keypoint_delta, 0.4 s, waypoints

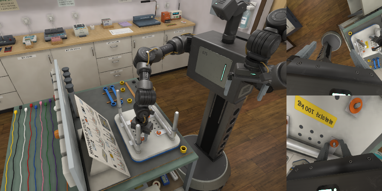R -12 820 679, 0 100 0, 90 0 -44, 36. L 385 440 574, 0 100 0, -96 0 29, 110. Base. Camera 876, 0 61 79, 100 1 0

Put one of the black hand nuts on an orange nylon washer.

R500473503499499501500499501 L500500500 B500500500
